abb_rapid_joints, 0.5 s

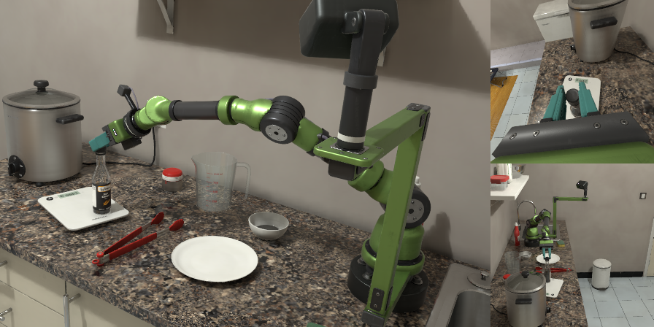R joints -33 56 -43 57 -124 -25 -10, 726 147 210, 84 6 -55, 6 -100 -1, 27. Camera -173 999 625, 46 -82 -35, -86 -51 8
MoveAbsJ [-33.3,56.5,-43.1,56.8,-123.6,-25.3,-9.6], vmax, fine, tool0;
g_MoveTo 26.6;

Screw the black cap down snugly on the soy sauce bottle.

MoveAbsJ [-40.3,71.1,-69.2,43.1,-129.9,-44.3,40.3], vmax, fine, tool0;
g_MoveTo 0.0;
